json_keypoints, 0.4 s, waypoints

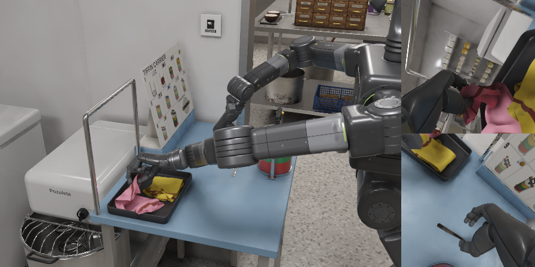R 446 -220 902, -37 0 -93, 93 -1 -37, 39, tips 14 20 124, 24 74 125, 6 74 125, -10 41 66, -22 39 59. L 676 101 912, 52 43 -73, -85 20 -49, 0, tips 15 -41 123, 23 -53 125, 6 -53 125, -10 -43 56, -22 -42 51. Base. Camera 160 1109 1642, 26 -85 -45, -96 -29 0
{"right": {"points": [490.2, -220.0, 1013.6, 418.1, -219.8, 913.2, 473.0, -220.2, 891.2], "thumb": [14.5, 20.1, 124.0], "index": [24.0, 74.4, 125.3], "middle": [6.5, 74.0, 125.0], "ring": [-9.6, 40.7, 65.6], "little": [-21.6, 39.4, 59.1]}, "left": {"points": [612.6, 48.6, 1000.2, 667.0, 102.5, 907.3, 684.0, 98.5, 917.0], "thumb": [15.1, -41.3, 123.5], "index": [23.2, -53.5, 125.0], "middle": [6.1, -52.9, 124.7], "ring": [-9.8, -42.5, 56.1], "little": [-22.1, -41.9, 51.1]}, "base": [0.0, 0.0, 0.000]}

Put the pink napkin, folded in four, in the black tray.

{"right": {"points": [490.0, -220.0, 1013.8, 417.9, -219.9, 913.4, 472.7, -220.2, 891.4], "thumb": [14.7, 20.4, 124.1], "index": [23.9, 74.5, 125.3], "middle": [6.4, 73.4, 124.9], "ring": [-9.6, 40.7, 65.1], "little": [-21.4, 39.6, 58.3]}, "left": {"points": [584.6, 57.4, 980.5, 650.3, 107.6, 893.0, 666.0, 103.4, 904.7], "thumb": [16.1, -52.7, 119.4], "index": [22.5, -49.2, 122.9], "middle": [5.7, -46.8, 121.6], "ring": [-9.9, -42.7, 55.8], "little": [-21.6, -41.2, 52.1]}, "base": [-0.2, 0.5, 0.000]}
